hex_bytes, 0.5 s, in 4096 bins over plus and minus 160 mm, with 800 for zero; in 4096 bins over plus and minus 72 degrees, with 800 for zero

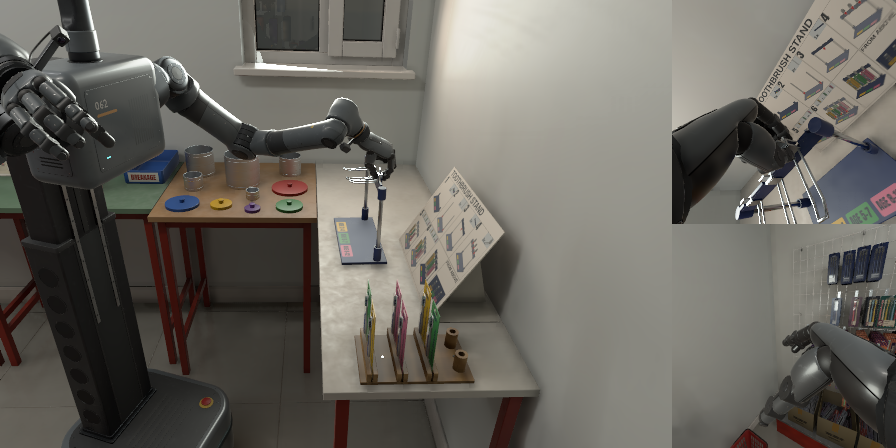R -314 195 598, 75 65 -11, 20 -39 -90, 96, tips 17 -13 122, 29 106 123, 6 107 125, -18 107 121. L 143 504 1265, 6 95 30, -100 6 0, 6, tips 16 -36 123, 25 -59 124, 6 -58 125, -14 -42 56. Base. Camera 772, 1 47 88, 100 -3 0

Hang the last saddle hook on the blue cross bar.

80080080080080080000080080080080080080080080080080080080082780988F8058007FFFFF80880F8118008007F4800800800800800800800800800
